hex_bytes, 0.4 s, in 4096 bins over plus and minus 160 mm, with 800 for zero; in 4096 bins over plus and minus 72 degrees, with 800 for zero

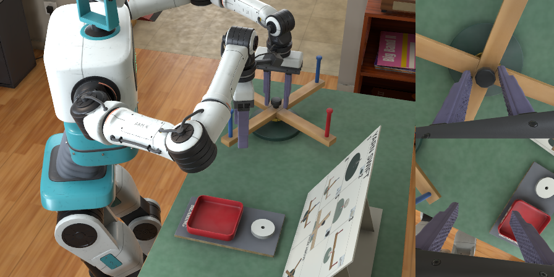R 55 992 1244, 0 100 0, 6 0 -100, 85. L 170 1096 1509, 0 100 1, -96 0 28, 43. Base. Camera 1183, -2 63 78, 100 3 0

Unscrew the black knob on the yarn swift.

80080080080080080055B7FC8007FF804807D4EA90800800800
